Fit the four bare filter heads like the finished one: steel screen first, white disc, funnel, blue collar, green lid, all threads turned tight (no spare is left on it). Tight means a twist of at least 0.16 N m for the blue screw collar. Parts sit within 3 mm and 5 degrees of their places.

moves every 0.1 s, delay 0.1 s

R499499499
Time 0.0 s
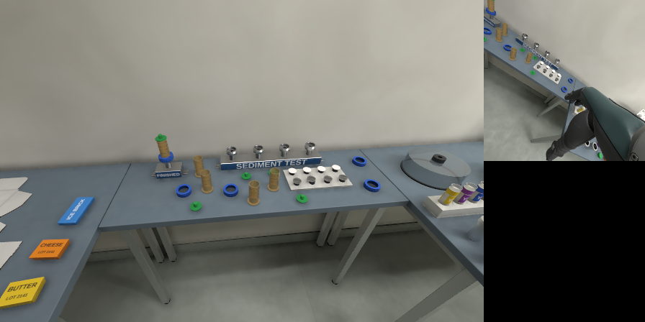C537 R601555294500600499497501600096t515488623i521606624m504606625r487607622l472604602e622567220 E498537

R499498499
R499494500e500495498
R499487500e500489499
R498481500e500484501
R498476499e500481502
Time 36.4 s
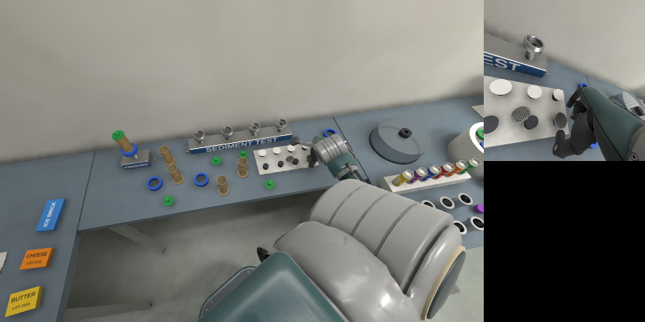C558 R566669361500600500533500594031t516515608i516579608m506543574r490540566l478539559e584616257 E462558

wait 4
R498505499t501504498i501495499
R498510499
R498509499i500495500
R499505499t500505500i500495500
Rt500504500i500495500
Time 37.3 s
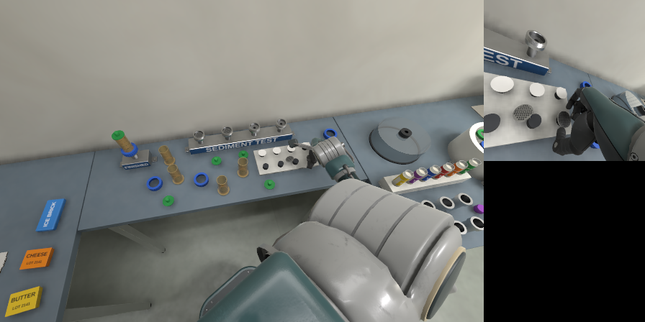C558 R566672360500600500533500594023t517520606i517573608m506543574r490540566l478539559e582617257 E462558

Ri500495500
Ri500495500
Rt500501500i500495500
Rt501503500i501495500
Rt500501500i500499500
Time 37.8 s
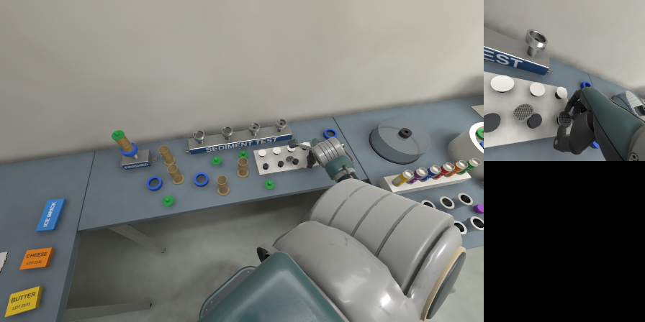C558 R566673361500600500533500594016t517524607i517566608m506543574r490540566l478539559e582617257 E462558

Rt500502499i500498499m500500499r500500499
R500499500t500503499i501497498m500500497r500500497l501500497
R500494500
R498488500t500504499i501495498m500500497r500500497
R491478503t500503499m500500497r500500497l500500498
R483470507500499500500t499501499i500496499m500500497l500500498
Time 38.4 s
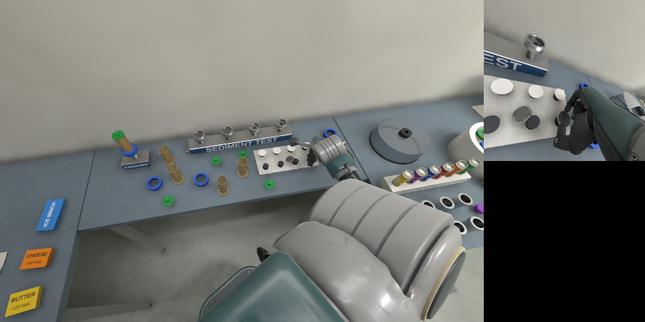C558 R565668361500600500533500594015t517525607i518567608m506543570r490540562l479539556e583616258 E462558

R471468514500497500500m500500497r500501498l500501498e501498525
R461471519500496500500
R455475523500496500500t500501499
R454479523500495501500m500500501
R453482523499495501500
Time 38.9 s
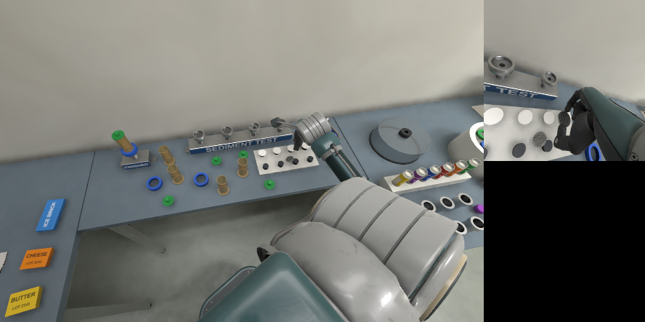C558 R546654371500600501527499596015t517525606i517567608m506543567r490541560l479540554e579617274 E462558

R452485523499495500500
R452487524500495500500
R452489523501495500500
R454491521501496501500
R459494519500496501500
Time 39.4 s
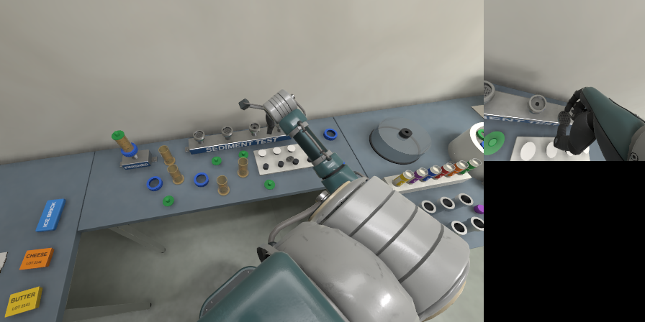C558 R521648384500600500519500598015t517525606i517567608m506544568r490541560l479540554e565619294 E462558

R469499514
R480503509
R490503503
Re501498502
R500499498501500500500
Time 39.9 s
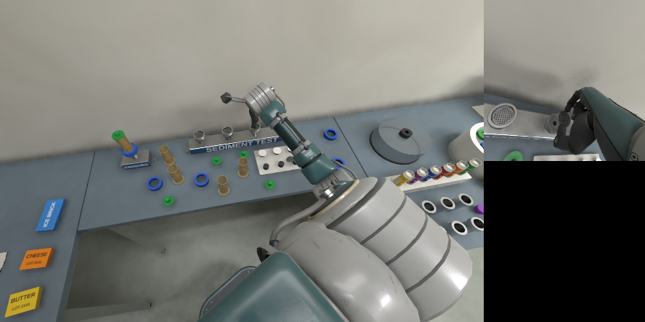C558 R512648388500600500517500599015t517525606i517567608m506544568r490541560l479540554e558619300 E462558

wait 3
R500499499
hold
R501499499
hold
hold
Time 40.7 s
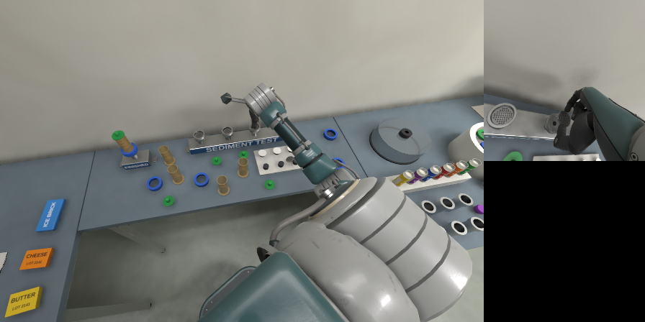C558 R512648388500600500517500599015t517525606i517567608m506544568r490541560l479540554e559619300 E462558

R500499498
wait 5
R500504498
R500509498
R500513498
R500513499
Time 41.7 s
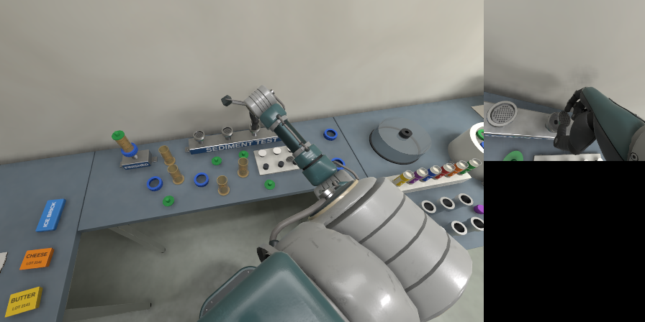C558 R512652388500600500517500599015t517525606i517567608m506544568r490541560l479540554e559620299 E462558

R500512498
R500509498
R500506498
R499503499
hold
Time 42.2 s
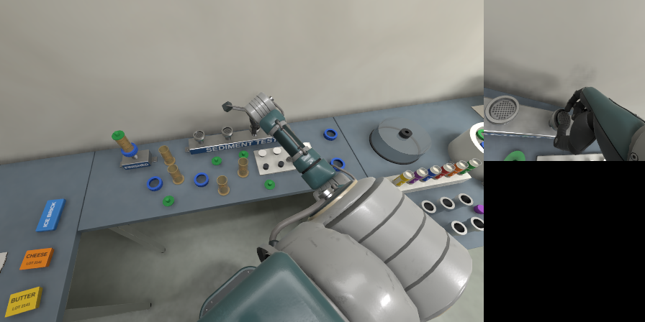C558 R512657388500600500517500599015t517525606i517567608m506544568r490541560l479540554e558621297 E462558

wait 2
Rt499500500i500498499
R500499499500501500500t501500500i500499500
Rt500499500i500501500
Rt500498500i500502500
Rt499497500i499503500
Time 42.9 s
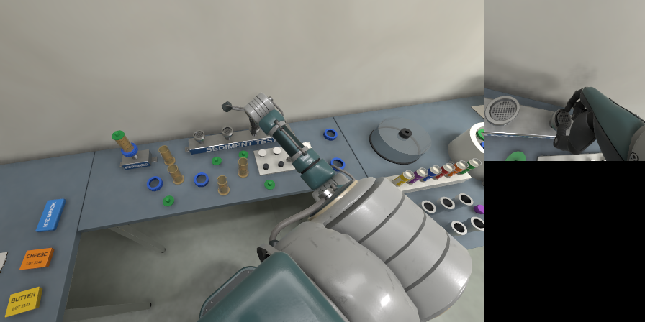C558 R512657388500600500518500598016t518524606i517567609m506544568r490541560l479540554e558621297 E462558

R500498499t499494500i499508499m500500502r500500502l500500502
R500493499t499491503i499511500m500500504r500499504l500499503
R502487498t499494501i499508500m500500505r500499504l501498503
R511481494500504500500r500500502l501499503
R522479489500509500500r500500502l500500502
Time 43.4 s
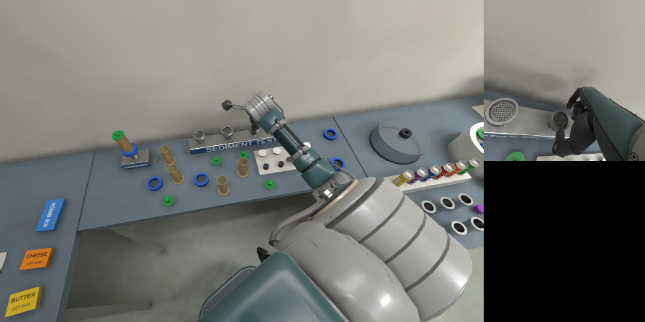C558 R513653388500600500518500598031t516515608i516578608m506543573r490540564l479539557e559620298 E462558

R533483484500514500500m500500501
R541491481500517500500l500500501
R544500480500519500500
R544508480499519499500
R542518480499518499500e513503476
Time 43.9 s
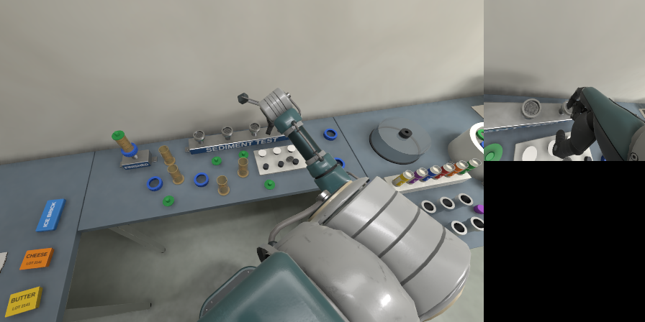C558 R532648380499600501545500589031t516515607i516579608m506543574r490540566l479539559e566622288 E462558

R540526482500516499500
R532534485500512500500
R522538489500507500500
R511533494500504499500
R504524497
